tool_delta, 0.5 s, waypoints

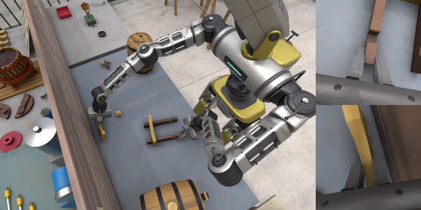R -324 884 390, -21 91 -35, -87 -34 -36, 15. L 102 906 341, -56 82 -11, -20 -1 98, 15. Base. Camera 1708, -1 86 50, 100 1 0

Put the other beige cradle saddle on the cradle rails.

R507508473500500500485 L500500500500500500485 B500500500
